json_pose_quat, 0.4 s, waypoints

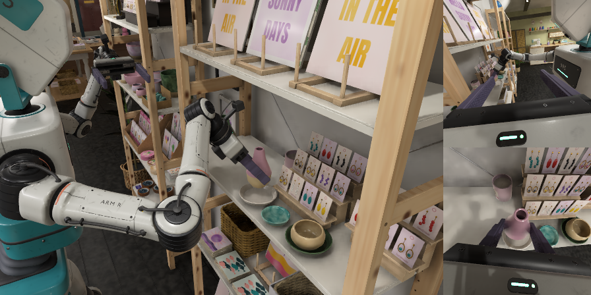R 608 -233 80, 62 -13 -78, -20 -98 0, 67. L 365 171 285, 3 -99 -14, -100 -4 3, 128. Camera 132 -917 582, 41 79 -45, 88 -47 -2
{"right": {"position": [0.608, -0.233, 0.080], "rotation": [0.033, 0.938, -0.095, 0.332], "gripper": 0.067}, "left": {"position": [0.365, 0.171, 0.285], "rotation": [0.464, 0.550, -0.516, 0.464], "gripper": 0.128}}

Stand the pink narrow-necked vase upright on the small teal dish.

{"right": {"position": [0.583, -0.314, 0.079], "rotation": [0.060, 0.929, -0.161, 0.327], "gripper": 0.050}}
